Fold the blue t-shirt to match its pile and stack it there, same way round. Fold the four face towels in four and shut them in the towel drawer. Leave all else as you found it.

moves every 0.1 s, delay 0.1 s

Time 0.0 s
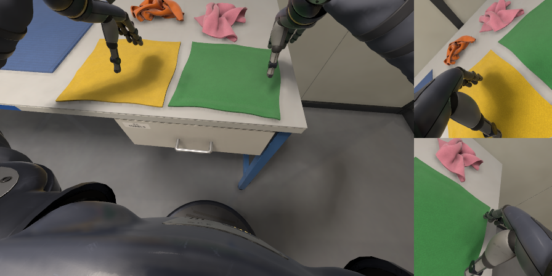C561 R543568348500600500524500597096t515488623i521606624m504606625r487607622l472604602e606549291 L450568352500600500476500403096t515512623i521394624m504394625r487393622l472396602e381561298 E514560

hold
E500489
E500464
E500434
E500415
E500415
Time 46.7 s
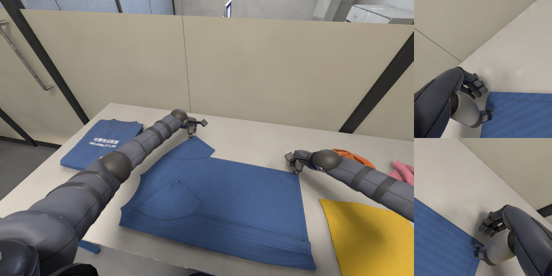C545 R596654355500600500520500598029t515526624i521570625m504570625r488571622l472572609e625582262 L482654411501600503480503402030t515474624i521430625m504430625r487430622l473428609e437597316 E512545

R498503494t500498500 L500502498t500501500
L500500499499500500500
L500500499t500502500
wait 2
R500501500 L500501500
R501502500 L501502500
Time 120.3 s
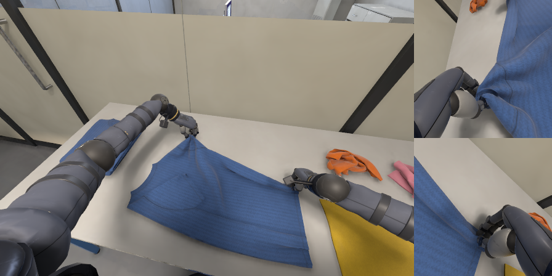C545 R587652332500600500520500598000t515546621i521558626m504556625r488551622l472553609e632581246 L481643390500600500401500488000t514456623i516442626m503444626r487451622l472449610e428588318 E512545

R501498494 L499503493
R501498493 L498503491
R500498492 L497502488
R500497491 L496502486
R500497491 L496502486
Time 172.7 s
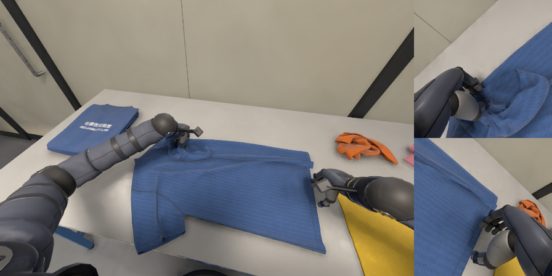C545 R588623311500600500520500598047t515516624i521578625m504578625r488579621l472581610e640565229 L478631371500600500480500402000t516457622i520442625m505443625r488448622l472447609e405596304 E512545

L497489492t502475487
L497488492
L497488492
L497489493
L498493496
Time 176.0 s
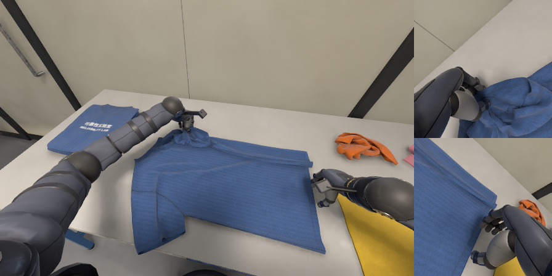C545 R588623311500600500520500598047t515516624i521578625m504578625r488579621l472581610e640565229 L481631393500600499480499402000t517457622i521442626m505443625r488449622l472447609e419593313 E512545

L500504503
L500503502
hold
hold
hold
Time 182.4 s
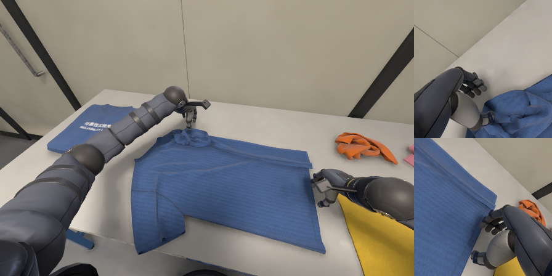C545 R588623311500600500520500598047t515516624i521578625m504578625r488579621l472581610e639565229 L484623395500600500480500402042t515481624i521425625m504425625r487424622l472422609e421589316 E512545

L502517500
L501515499
L501512499
L500508500
L500506500
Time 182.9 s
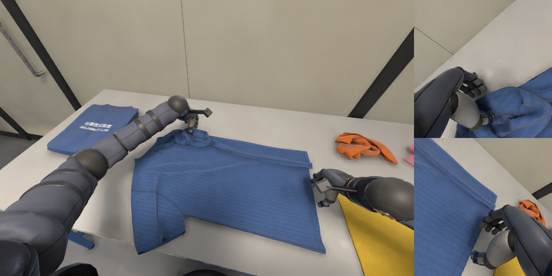C545 R588623311500600500520500598047t515516624i521578625m504578625r488579621l472581610e640565229 L486631394500600500480500402042t515481624i521425625m504425625r487424622l472422609e422592315 E512545

hold
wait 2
L500500500t500499500i500501500m500501500r500501500l500501500
Lt500497500i500502500r500506500l500506500
L500500499t500492499i500504499m500502499
Lt500496500i500502500m500501500r500505500l500505500
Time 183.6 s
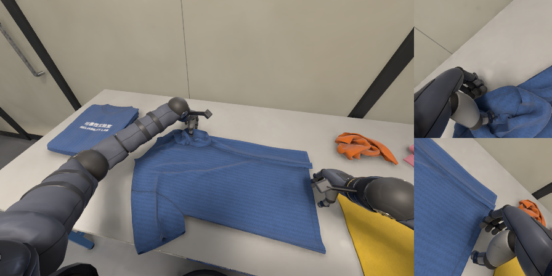C545 R588623311500600500520500598047t515516624i521578625m504578625r488579621l472581610e640565229 L486632394500600500480500402039t515479624i521426625m504426625r487428622l472426609e422593315 E512545

Lt501489498i500506499m500504499r500503500
Lt500499500i500500501m500500501
Lt500491498i500505499m500503499r500502500l500502500
Lt499503501i500502500m500503500r500500499l501500500
Lt500500501i500502500m500501500r500502500l500502500
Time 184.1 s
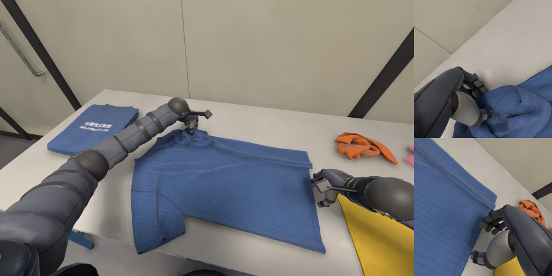C545 R588623311500600500520500598047t515516624i521578625m504578625r488579621l472581610e640565229 L486632394500600500480500402024t515470623i521431625m504429625r487432622l472430609e422593314 E512545

L500500499t500495499i500504500m500502500r500503500l500503500
Lt500501500i500499500m500500501
L499500499t501493498i500504499m500503499r500503500l500503500
Lt501488497i500506499m500504499
Lt501486496i499507498
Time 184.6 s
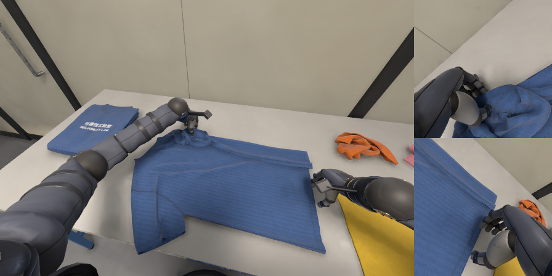C545 R588623311500600500520500598047t515516624i521578625m504578625r488579621l472581610e640565229 L485632394500600500480500402019t516467623i521435624m504432625r487436622l472434609e422593314 E512545

Lt501487496i499507498m500504499r500501500l500501500
Lt501489496i500507498m500505499r500502500l500502500
Lt501489495i500508498m500506499
L500500499t501487494i500510497m500505499r500503500l500503500
Lt502486494i499511497m500505499l500503500
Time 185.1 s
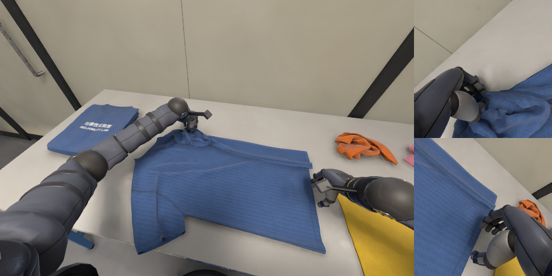C545 R588623311500600500520500598047t515516624i521578625m504578625r488579621l472581610e640565229 L485632394500600500480500402000t516454619i521440624m504438624r487438622l472436609e422593314 E512545

Lt502485494i499513496m500505499r500503500l500503500
L500499499t502485493i499514495m501505499l500503500
Lt502484492i500515494m501505498r500503500l500503500
Li500516494r500503500
Lt502486493i499515495m500504499
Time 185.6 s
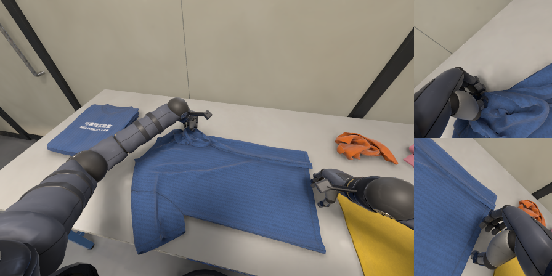C545 R588623311500600500520500598047t515516624i521578625m504578625r488579621l472581610e640565229 L485632393500600500480500402000t516451619i521440625m505442623r487442622l472441609e422593314 E512545

Lt502485492i499516494m500505499l500501500
L499500499t503484492i499516494r500501500
Lt503483491i499517494m500505498r500501500l500502500
Lm500505498
L500500500t502483491r500502500
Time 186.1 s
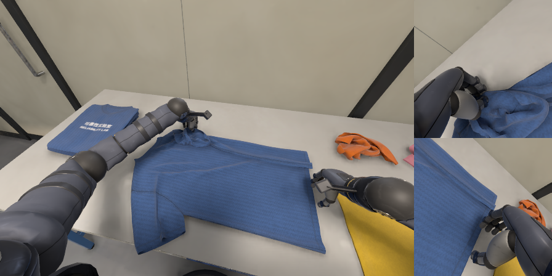C545 R588623311500600500520500598047t515516624i521578625m504578625r488579621l472581610e640565229 L485632393500600500480500402000t516451620i522441625m504443624r487445622l472443609e421593314 E512545

Lt503482491i498517493m500505498l500501500
Lm500506498
L500499500i499518493
L500497500
L499495499t504481490r500501500l500501500
L499493498
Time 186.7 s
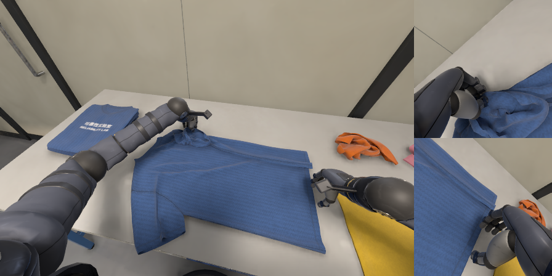C545 R588623311500600500520500598047t515516624i521578625m504578625r488579621l472581610e640565229 L485631393500600500480500402000t516451620i521441625m504444624r487446622l472444609e422593314 E512545

L499493498i499519493m501506497
L499493498
L499493498l500501500
L498491497i499519492r500501500
L497488495
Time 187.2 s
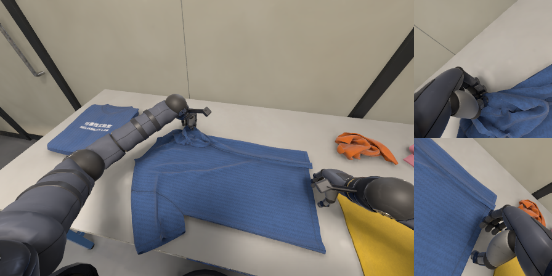C545 R588623311500600500520500598047t515516624i521578625m504578625r488579621l472581610e640565229 L485627392500600500480500402000t516451620i521441626m504444624r487447622l472445609e420592314 E512545

L496485493
L496485492
L496485493e492492501
L497485493
L496485493
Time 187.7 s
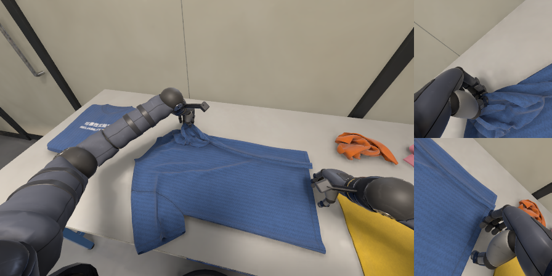C545 R588623311500600500520500598047t515516624i521578625m504578625r488579621l472581610e640565229 L483619388500600501480501402000t515451620i520441626m504444624r488448622l472446609e417589314 E512545

L496486493
L496485493
L496485493
L497489495
hold
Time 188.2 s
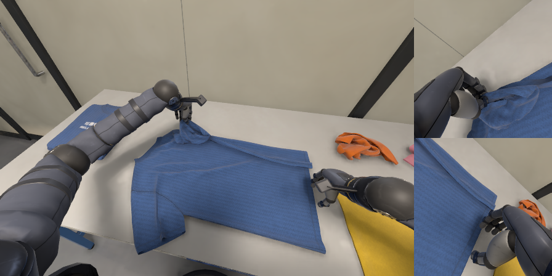C545 R588623311500600500520500598047t515516624i521578625m504578625r488579621l472581610e640565229 L480611385500600500481500402000t515451620i520441626m504444624r488448622l472446609e413587314 E512545

L500499499
hold
L500500500
hold
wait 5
L499497499
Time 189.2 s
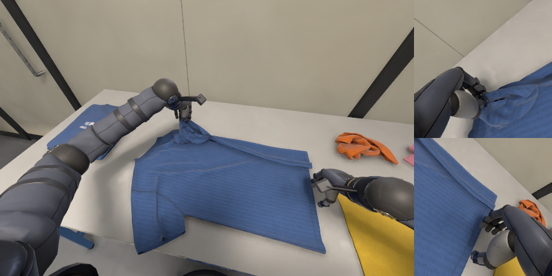C545 R588623311500600500520500598047t515516624i521578625m504578625r488579621l472581610e640565229 L480611384500600500480500402000t515451620i520441626m504444624r488448622l472446609e413586314 E512545

L498494497
L497490495
L497487494
L496484493
L495481491
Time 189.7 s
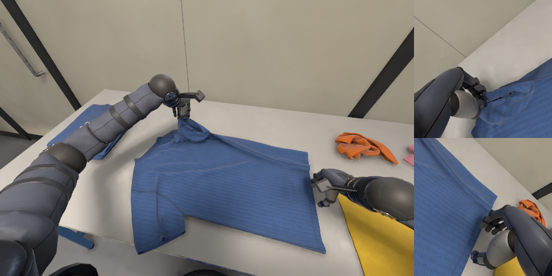C545 R588623311500600500520500598047t515516624i521578625m504578625r488579621l472581610e640565229 L479606382500600500480500402000t515451620i520441626m504444624r488448622l472446609e412585314 E512545

L495480491
L496480491
L496483492
L496486493
L497490495
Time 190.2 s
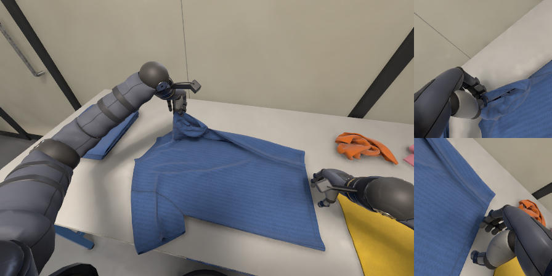C545 R588623311500600500520500598047t515516624i521578625m504578625r488579621l472581610e640565229 L477596377500600500480500402000t515451620i520441626m504444624r488448622l472446609e409581314 E512545

L498492497
hold
hold
hold
hold
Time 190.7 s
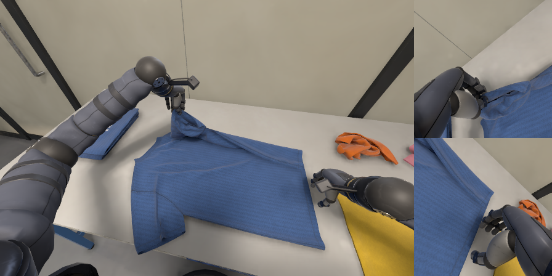C545 R588623311500600500520500598047t515516624i521578625m504578625r488579621l472581610e640565229 L476593376500600500480500402000t515451620i520441626m504444624r488448622l472446609e409580314 E512545

hold
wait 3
L500501497
L500503494
L500506491501500500500
L500508488502500500500
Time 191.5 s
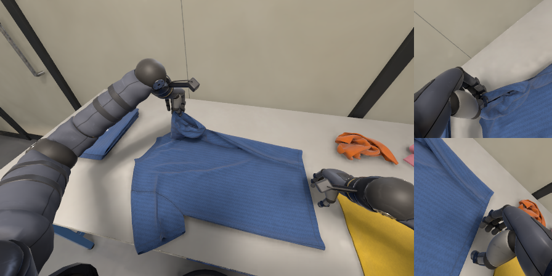C545 R588623311500600500520500598047t515516624i521578625m504578625r488579621l472581610e640565229 L476595375500600500480500402000t515451620i520441626m504444624r488448622l472446609e408581314 E512545

L500511485503500499500
L500513483503500499500
L500514483502500500500
L500515483502500500500
L501516484503500499500e488505489
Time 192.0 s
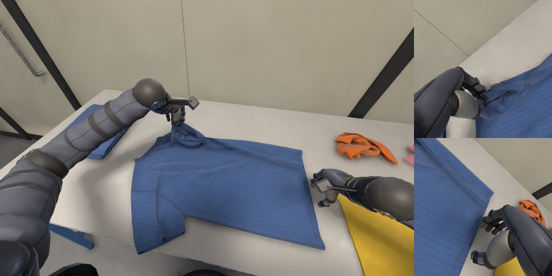C545 R588623311500600500520500598047t515516624i521578625m504578625r488579621l472581610e640565229 L477601366501600505480506402000t515451620i520441626m504444624r488448622l472446609e403585309 E512545

L501517485503500499500
L500518485503500499500
L500518486503500499500
L501519487503500499500
L501519488504500500500
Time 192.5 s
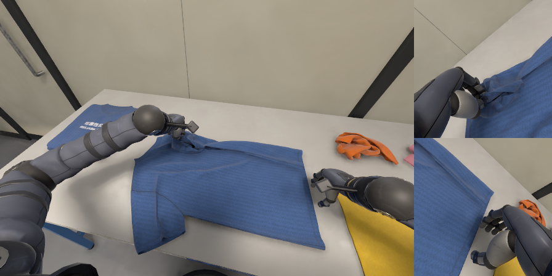C545 R588622311500600500520500598047t515516624i521578625m504578625r488579621l472581610e640565229 L477611358503599512481512403000t515451620i520441626m504445624r488448622l472446609e398588303 E512545

L500519488503500500500t503480489
L500519488502500499500
L500520490502500499500
L501521491
L501521492
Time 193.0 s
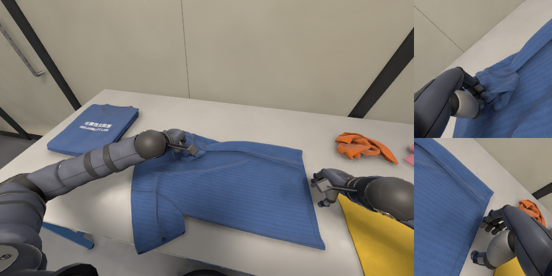C545 R588622311500600500520500598047t515516624i521578625m504578625r488579621l472581610e640565229 L477622353504599517481517403000t515451620i520441626m504445624r488448622l472446609e395593296 E512545

L500521493
L500518495
L500515496
L500512497
L500508498
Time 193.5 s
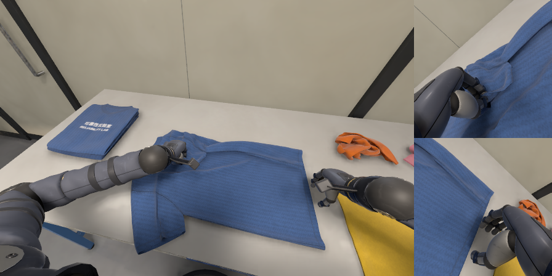C545 R588622311500600500520500598047t515516624i521578625m504578625r488579621l472581610e640565229 L477631349504599517481517403000t515451620i520441626m504445624r488448622l472446609e394597292 E512545

L500504499
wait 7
Lt503482491i500518493
L500500499t502491496i500513495m500504498r500498500l500498500
Lt500507502i500504498m500498500r500494500l500494500
Lt499514504i499500500m500496501r500492500l500494500
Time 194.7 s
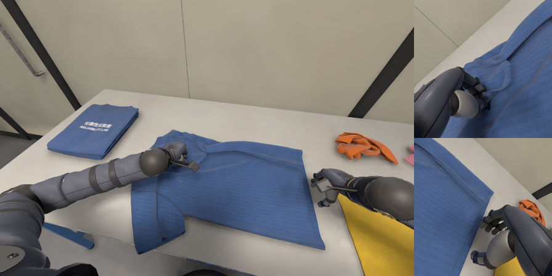C545 R588622311500600500520500598047t515516624i521578625m504578625r488579621l472581610e640565229 L477633349504599517481517403000t516451621i522441626m504444624r488448622l472446609e394598291 E512545

Lt499516504i500499500l500495500
hold
Lt500506501i500496500m500497501r500497500l500496500
L500499499t500502500i500497500m500497500
Li500498500m500498500
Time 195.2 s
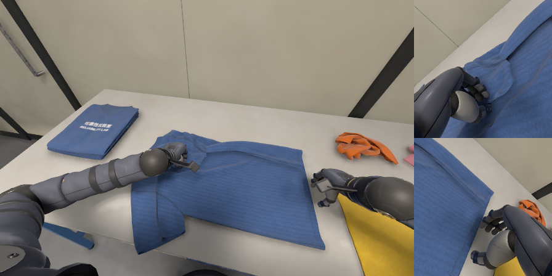C545 R588622311500600500520500598047t515516624i521578625m504578625r488579621l472581610e640565229 L477633349504599517481517403013t515468625i521440626m504440625r487440622l472438609e394598291 E512545

hold
L499500500t500502500i500498500m500497500r500497500l501497500
hold
Lt500502500i500498500m500498500l500498500
hold
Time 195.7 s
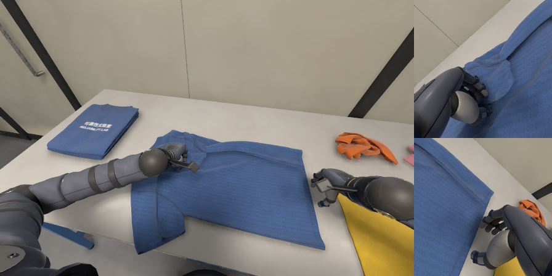C545 R588622311500600500520500598047t515516624i521578625m504578625r488579621l472581610e640565229 L477633349504599517481517403019t515470625i521436626m504436625r487435622l473433609e394598291 E512545

Lt500503500i500497500m500497500r500497500l500497500
hold
L500499499m500498500r500498500l500498500
hold
Lt500503500i500497500m500498500r500498500l500497500
hold
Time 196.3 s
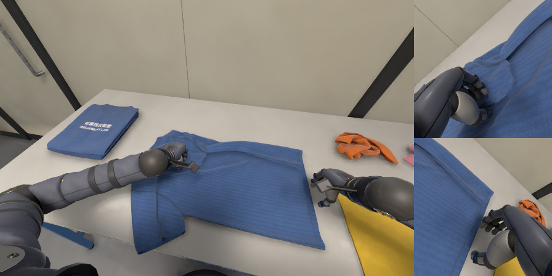C545 R588622311500600500520500598047t515516624i521578625m504578625r488579621l472581610e640565229 L477633348504599517481517403025t515473625i521433626m504433625r487433622l472431609e394598291 E512545

Lm500498500r500498500l500498500
hold
Lt501503500i500498500m500497500r500497500l500498500
L500500499
Lt500502500i500498500l500498500
hold
